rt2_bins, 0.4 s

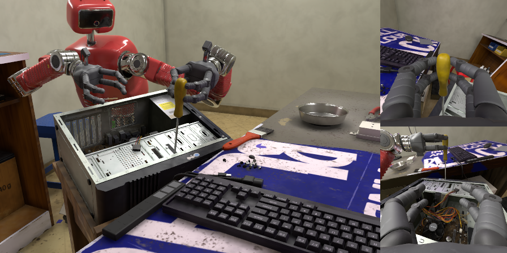R 584 411 867, 22 93 -31, 96 -27 -13, 70, tips 18 -43 146, 18 43 147, -18 43 147, -18 -43 147. L 674 686 911, 98 -8 -16, -5 -98 21, 20, tips 18 17 146, 18 -18 145, -18 -17 146, -18 17 145. Camera 1417 1043 1104, -86 -39 -33, -40 91 -2

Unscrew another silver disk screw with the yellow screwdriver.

0 128 128 128 128 128 128 112 128 128 128 128 128 128 128 128 128 128 128 128 127 127 123 129 130 134 246 128 128 128 128 128 128 128 128 128 128 128 128
